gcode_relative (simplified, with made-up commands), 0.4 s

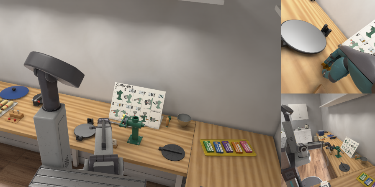R 644 168 15, 0 1 -100, 97 24 0, 16, tips 15 30 122, 24 61 122, 6 62 123, -8 31 78, -18 32 70. Base. Camera -830 -231 1285, 86 8 -51, 12 -99 5

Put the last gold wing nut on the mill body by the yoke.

G91 G1 X0.0 Y0.0 Z0.0 A0.0 B0.0 C0.0 S8.1
M100 (thumb) 0.1 2.4 -0.2
M100 (index) 0.0 -0.9 -0.2
M100 (middle) 0.0 -2.7 0.0
